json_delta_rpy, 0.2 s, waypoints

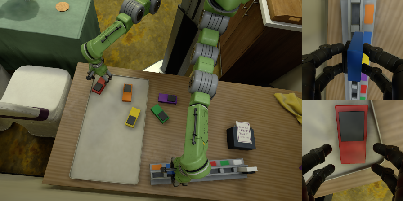R 589 -14 61, 0 0 -100, 48 -88 0, 62, tips 18 -39 146, 18 39 147, -18 39 146, -18 -39 146. L 581 624 165, 8 9 -99, -57 -82 -12, 24, tips 19 20 146, 18 -20 146, -18 -20 146, -18 20 146. Base. Camera 731 505 981, -30 -24 -92, -80 60 10

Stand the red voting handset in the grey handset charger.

{"right": {"position": {"x": -0.3, "y": -0.3, "z": 0.1}, "grip": 0.50, "thumb": {"thumb_x": 0.0, "thumb_y": -0.5, "thumb_z": 0.0}, "index": {"index_x": 0.0, "index_y": 0.2, "index_z": 0.0}, "middle": {"middle_x": 0.0, "middle_y": 0.3, "middle_z": 0.0}, "ring": {"ring_x": 0.0, "ring_y": -0.8, "ring_z": 0.0}}, "left": {"position": {"x": 2.0, "y": 13.7, "z": -15.5}, "rotation": {"roll": 1.7, "pitch": -0.2, "yaw": 1.0}, "grip": 0.07, "thumb": {"thumb_x": -0.1, "thumb_y": -21.0, "thumb_z": -9.3}, "index": {"index_x": 0.0, "index_y": 30.9, "index_z": -14.5}, "middle": {"middle_x": 0.0, "middle_y": 30.8, "middle_z": -15.3}, "ring": {"ring_x": 0.0, "ring_y": -30.1, "ring_z": -14.5}}}
